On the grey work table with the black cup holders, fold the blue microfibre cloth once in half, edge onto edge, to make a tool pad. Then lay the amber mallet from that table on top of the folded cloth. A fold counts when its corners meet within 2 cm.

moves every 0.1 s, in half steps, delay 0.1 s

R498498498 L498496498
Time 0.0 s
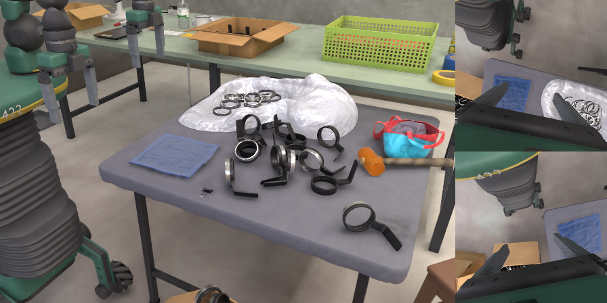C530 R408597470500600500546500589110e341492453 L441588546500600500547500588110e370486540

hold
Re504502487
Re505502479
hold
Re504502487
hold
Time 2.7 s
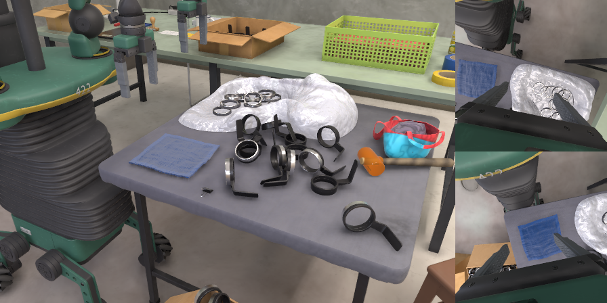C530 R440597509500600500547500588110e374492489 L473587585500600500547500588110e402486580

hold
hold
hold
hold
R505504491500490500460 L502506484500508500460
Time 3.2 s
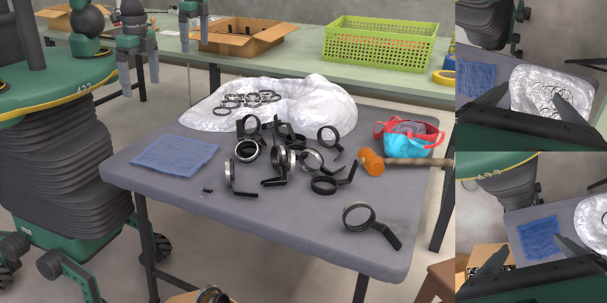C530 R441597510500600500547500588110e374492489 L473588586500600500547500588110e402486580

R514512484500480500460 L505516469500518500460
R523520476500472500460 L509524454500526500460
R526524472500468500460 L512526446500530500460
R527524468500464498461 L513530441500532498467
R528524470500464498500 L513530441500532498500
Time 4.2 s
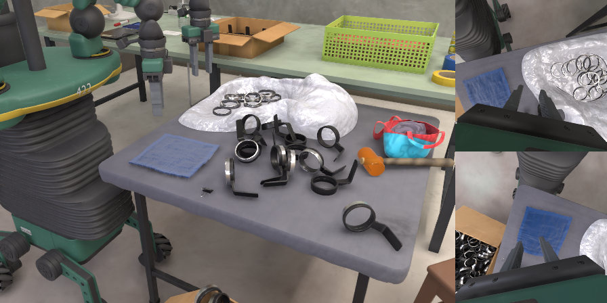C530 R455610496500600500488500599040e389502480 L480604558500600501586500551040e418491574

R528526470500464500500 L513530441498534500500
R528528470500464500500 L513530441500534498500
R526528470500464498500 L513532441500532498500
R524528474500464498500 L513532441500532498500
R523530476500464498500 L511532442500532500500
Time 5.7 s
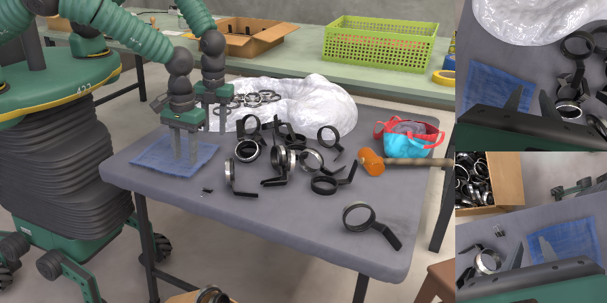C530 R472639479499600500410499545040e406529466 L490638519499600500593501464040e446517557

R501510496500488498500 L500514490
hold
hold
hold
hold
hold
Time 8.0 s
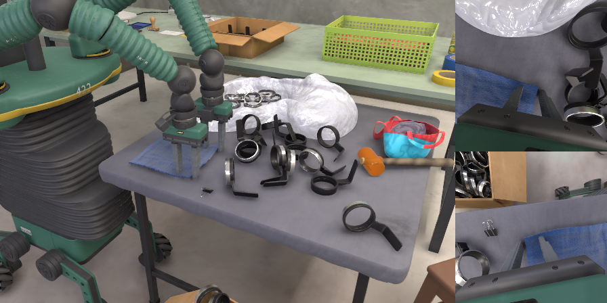C530 R472649481500600500408500540040e410535467 L489649518500600500592500461041e450523555

R492502503500500500484 L494500503500500500483
R492500503 L494500503500500498500
R492502503500500500492 L494500503500500498493
R490500503 L490500503
R492500501500500498493 L492500503500500500493
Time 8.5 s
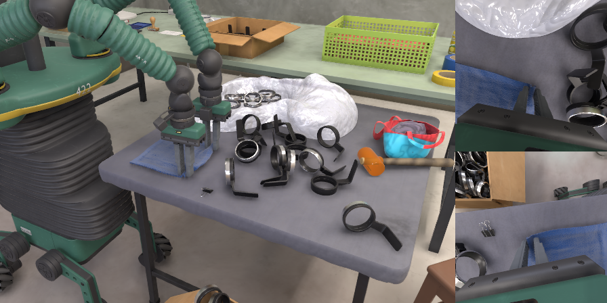C530 R470649482500600500408500540016e409534467 L488648519500600500592500460016e449522555

R490502503 L490500503
R490502503500500500495 L492500503500500500495
R492500503500500500495 L492500503500500500495
R494502501e499506490
Re500508490
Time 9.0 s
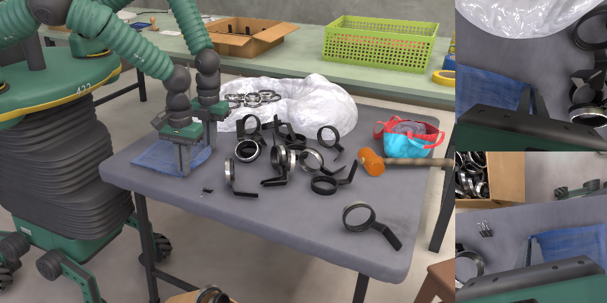C530 R469649482501600500408501540006e408533466 L486648520500600500592500460008e449521555

hold
hold
hold
R490482503 L490482503
R485464506 L485462506
R483452507 L485452506
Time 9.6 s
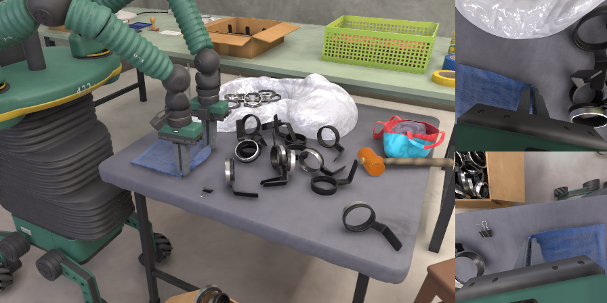C530 R468647483501600500408501540006e407530466 L486646520500600500592500460008e447518556

R484454504 L485454506
R490472501 L490472503
R496490501
hold
hold
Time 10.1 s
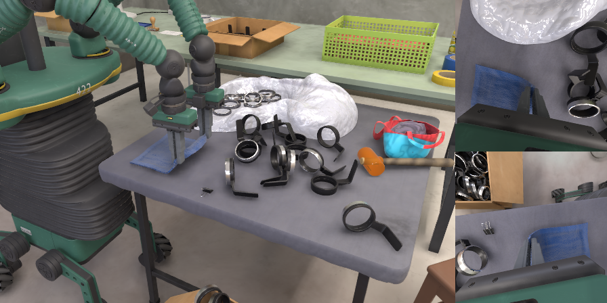C530 R466640484500600500408500540006e405525466 L483639521500600500592500460008e444514558

R481480509 L481480509
R462464518 L463464520
R445460526 L448460528
R436468530 L436468534
R430486533 L433486536
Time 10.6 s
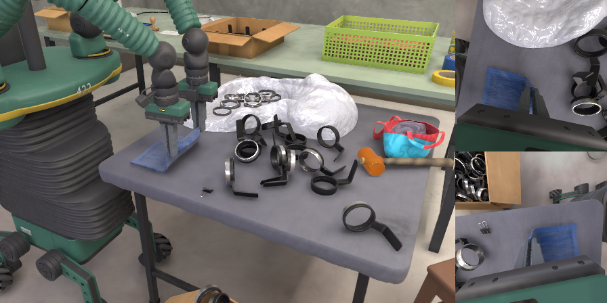C530 R458634488501600499408501540006e398515468 L475633525501600500592499460008e436505562

R430504533 L433504536
R439518527 L440518531
R451526522 L451526526
R460532518502500502500 L461532520
R466536515 L466536517
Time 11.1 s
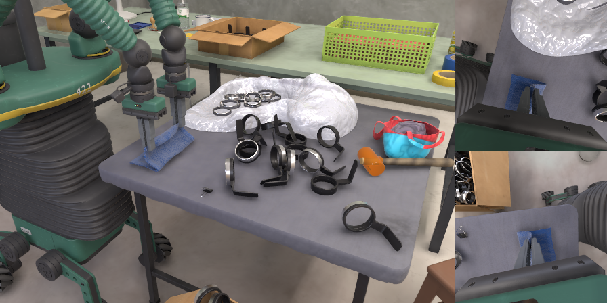C530 R442637495501600500408501540006e396511472 L460637534500600500592500460008e432502562

R472538512 L472536514
R477534509500500500524 L477534511500500500522
R485520506 L487520508
hold
hold
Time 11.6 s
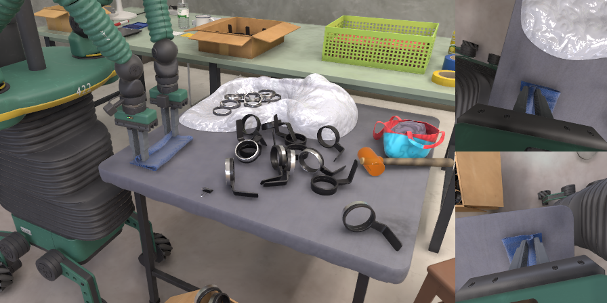C530 R437646498500600501408500540030e398513474 L455645537500600500592500460030e435504558

hold
hold
hold
hold
R485478506 L485480506
R473456510 L473458510
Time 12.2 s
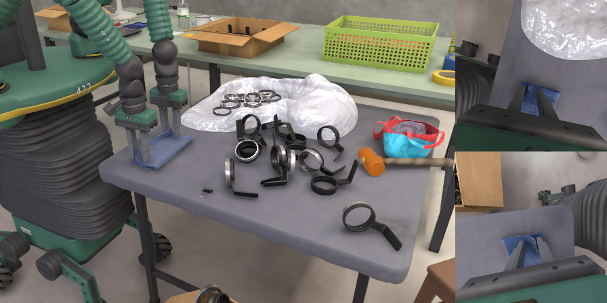C530 R436645498500600501408500540030e397512474 L454645537500600500592500460030e433503559

R477432509 L477430509
R488418504 L488416504
R496420501 L496420501
R500436498 L500436498
R502462498 L500462498
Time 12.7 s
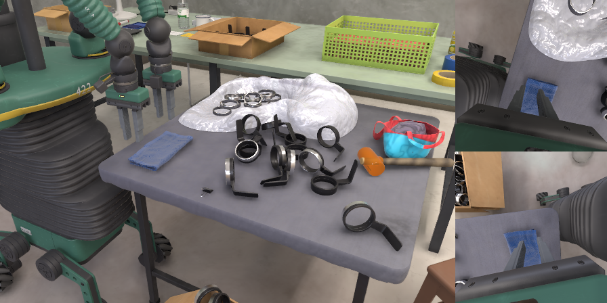C530 R433627500501600500408500540030e385501474 L451627538501600500592499460030e419492568

L500486500
hold
R498498500 L500498500
hold
B499502496
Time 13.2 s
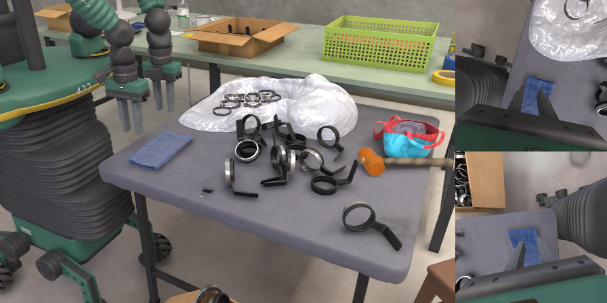C530 R433624499500600501408500540030e384500474 L451624538500600500592500460030e418492569

B498505489
B497508481
R500498502498500500500 B497512474
B495515467
R501498504 B494518459
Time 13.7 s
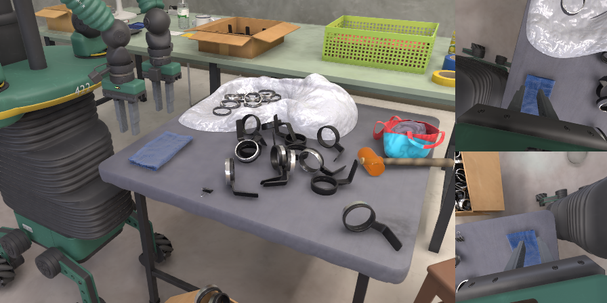C530 R430624498500600500412500547030e380500477 L451624535500600500588500453030e421492569

B493521453
R499496502 B493523447
B492526441
B492528436
B491530431
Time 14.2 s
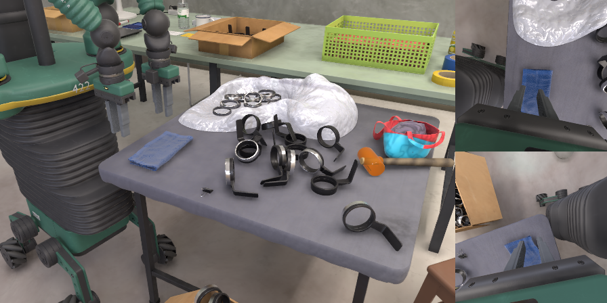C530 R423624496500600500422500563030e369500486 L451624528500600500578500437030e429492567

B490532427
B490534424
B490535422
B490535420
B490535419
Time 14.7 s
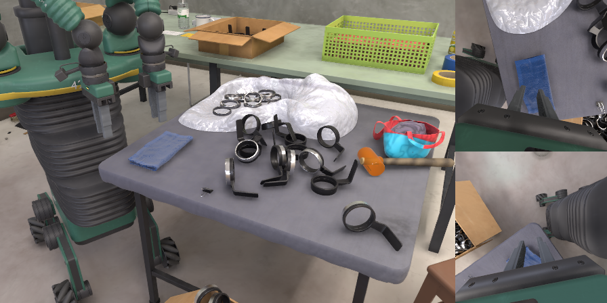C530 R412624496500600500443500582030e357500502 L448624519500600500557500418030e438492562

B490536418
B490536419
B490535420
B490534422
B490533425
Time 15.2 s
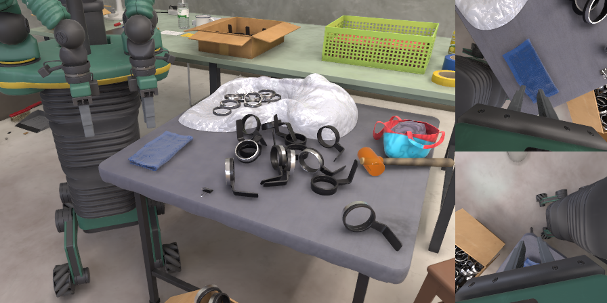C530 R401624499500600500472500596030e350500522 L442624510500600500529500404030e445492554

B490532428
B491530432
B492528436
B492526441
B493523448
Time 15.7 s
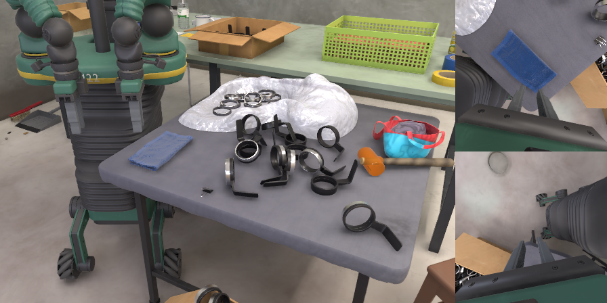C530 R392624504500600500500500600030e349500539 L434624503500600500500500400030e450492546

B494520454
B494517460
B495514467
B496511475
B497508483
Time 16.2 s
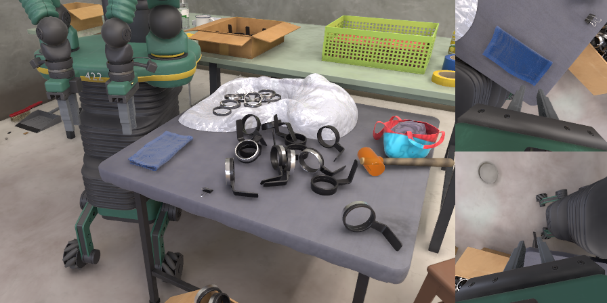C530 R388624508500600500514500599030e350500549 L430624501500600500487500401030e451492541

B498504490
hold
hold
hold
hold
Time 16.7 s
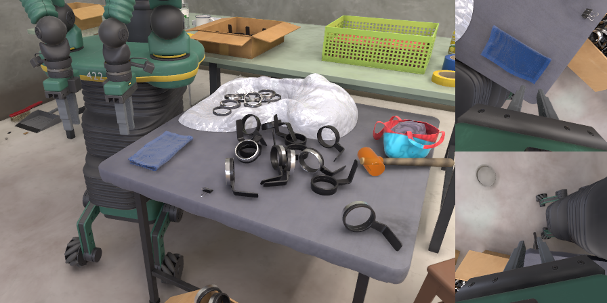C530 R387624509500600500516500599030e351500550 L429624501500600500484500401030e451492540

hold
E505499
E526496
E558491
E591486
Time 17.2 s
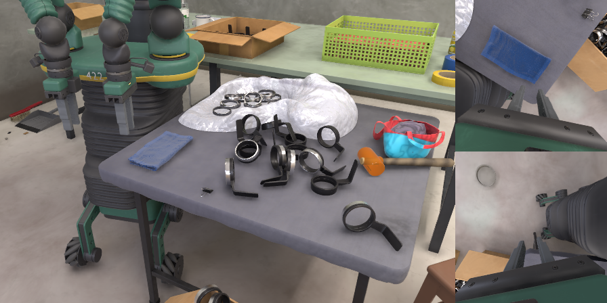C530 R387624509500600500516500599030e351500550 L429624501500600500484500401030e451492540

E613482
E619481
E607483
E578487
hold
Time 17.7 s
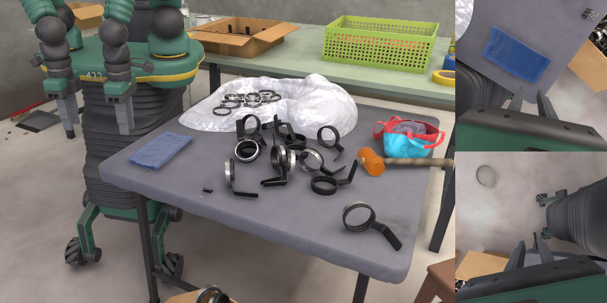C530 R387624509500600500516500599030e351500550 L429624501500600500484500401030e451492540

hold
hold
hold
hold
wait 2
L528490499500500497520
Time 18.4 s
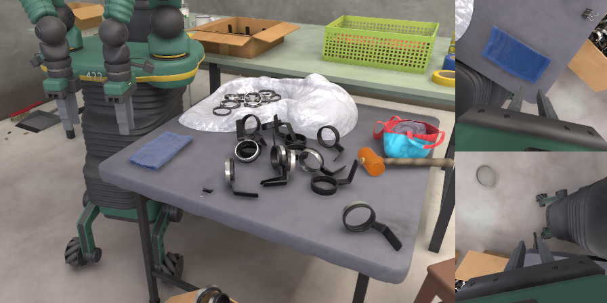C530 R387624509500600500516500599030e351500550 L429624501500600500484500401030e451492540

L561482496499498493500
L588474496499496490500
L601470495499496490500
L609470493499496490500
L611472492499496487500
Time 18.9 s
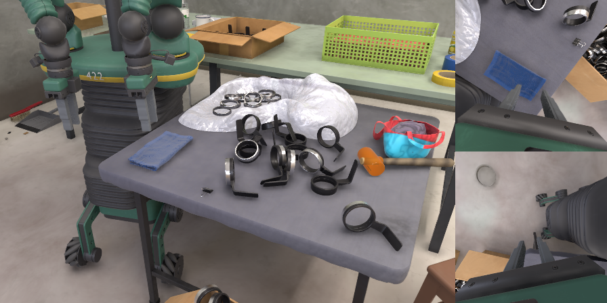C530 R387624509500600500516500599030e351500550 L452618499507600499487500401050e456489548

L611472492499496487500
L609474493499496487500
L612478493499498487500
L612482493499498487500
L612484493499496484500
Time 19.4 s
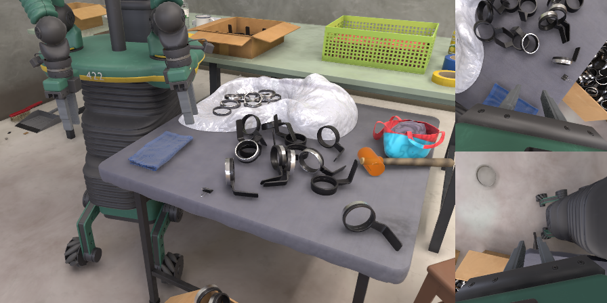C530 R387624509500600500516500599030e351500550 L482613497517599500490501401050e461489550

L614486492499496484500
L614488492499496487500
L614492492499496487500
L614494492498496486500
L612496490498496486500
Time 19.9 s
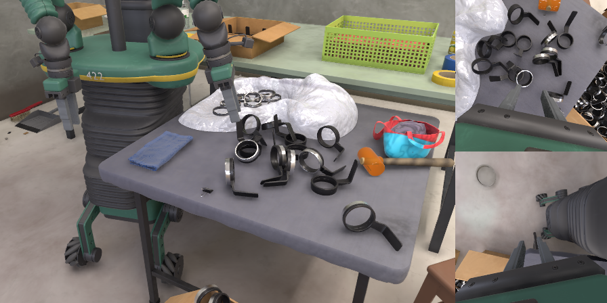C530 R387624509500600500516500599030e351500550 L512611495528596500494502400050e468491546

L612496490498496486500
L612494490498496486500
L614494492499498487500
L612496490499498487500
L612496490498496486500
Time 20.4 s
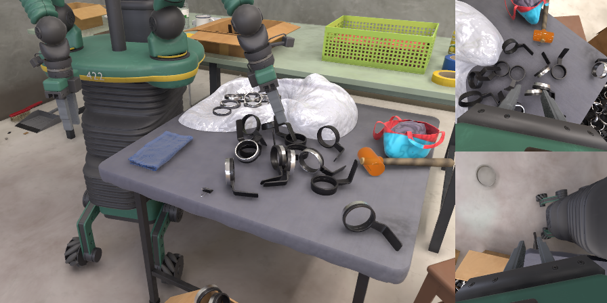C530 R387624509500600500516500599030e351500550 L543611492538593501497503400050e479498539

L612494490496496487500
L614494492496496487500
L612496490498498486500
L612498490498498486500
L612502490498496486500
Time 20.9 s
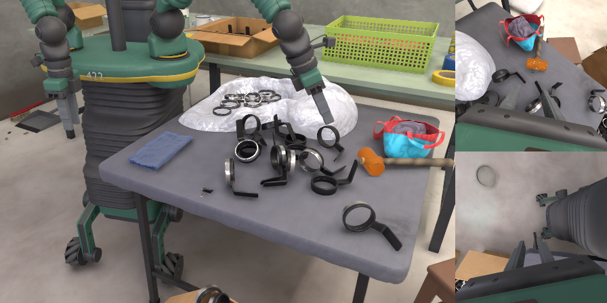C530 R387624509500600500516500599030e351500550 L573611490547588502501502400050e492508533

L611512492498496486500
L604528493498496486500
L595546495498498486500
L584558497498498486500
L564558496496498487500
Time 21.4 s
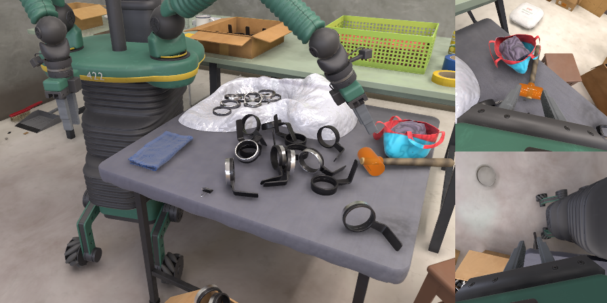C530 R387624509500600500516500599030e351500550 L600620489557582504505501400050e505527528

L543548499498498489500
L520526498
hold
hold
hold
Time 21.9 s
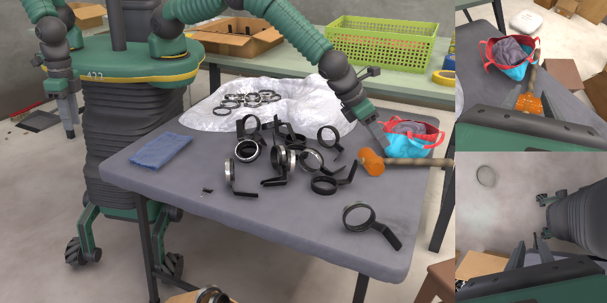C530 R387624509500600500516500599030e350500550 L606627489560580504506500400050e508535525

hold
L499498501
hold
L496498501
hold
hold
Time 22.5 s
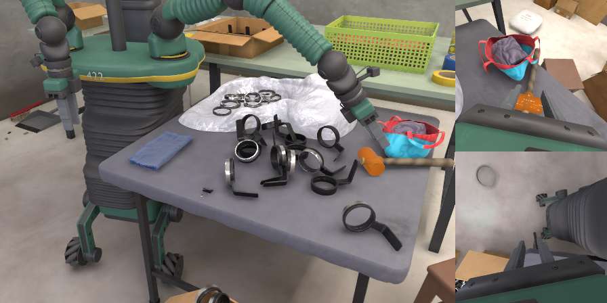C530 R387624509500600500516500599030e350500550 L605628489560580504506500400050e507535525

hold
L514520504
L527544506
L534558505500502500500
L534556505
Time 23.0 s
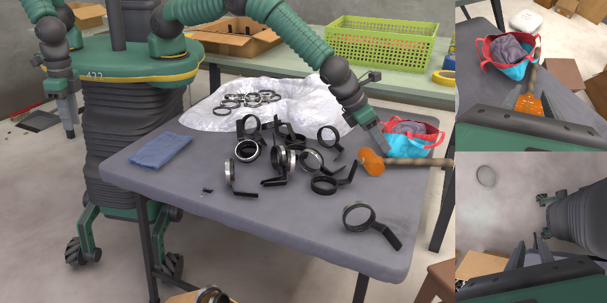C530 R387624509500600500516500599030e350500550 L609634489560580504506500400050e512544525

L528544504
L522534504
L520528504
L518524505
L510512502
